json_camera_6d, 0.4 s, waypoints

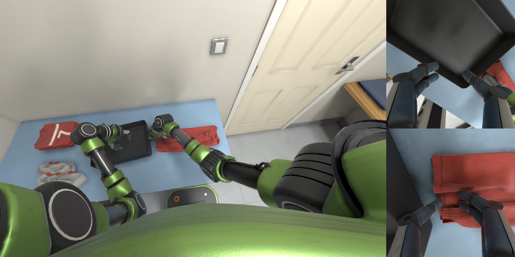R -220 76 927, 0 47 88, 99 -13 7, 30, tips 0 -24 145, 12 23 147, -12 23 147. L -385 78 784, 0 46 89, 67 -66 34, 45, tips 0 31 146, 12 -30 147, -12 -30 147. Base. Head -8 62. Camera 1703, 0 -47 -88
{"right": {"position": [-0.220, 0.076, 0.927], "rotation": [-0.146, -0.875, 0.461, 0.989, -0.130, 0.067], "gripper": 0.030, "thumb": [0.000, -0.024, 0.145], "index": [0.012, 0.023, 0.147], "middle": [-0.012, 0.023, 0.147]}, "left": {"position": [-0.385, 0.078, 0.784], "rotation": [-0.747, -0.588, 0.311, 0.665, -0.663, 0.343], "gripper": 0.045, "thumb": [0.000, 0.031, 0.146], "index": [0.012, -0.030, 0.147], "middle": [-0.012, -0.030, 0.147]}, "base": [0.000, 0.000, 0.000], "head": [-0.142, 1.083]}

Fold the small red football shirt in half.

{"right": {"position": [-0.220, 0.081, 0.936], "rotation": [-0.146, -0.876, 0.460, 0.989, -0.129, 0.068], "gripper": 0.030, "thumb": [0.000, -0.024, 0.145], "index": [0.012, 0.023, 0.147], "middle": [-0.012, 0.023, 0.147]}, "left": {"position": [-0.385, 0.078, 0.784], "rotation": [-0.747, -0.588, 0.311, 0.665, -0.663, 0.343], "gripper": 0.045, "thumb": [0.000, 0.031, 0.146], "index": [0.012, -0.031, 0.146], "middle": [-0.012, -0.030, 0.147]}, "base": [0.000, 0.000, 0.000], "head": [-0.142, 1.082]}
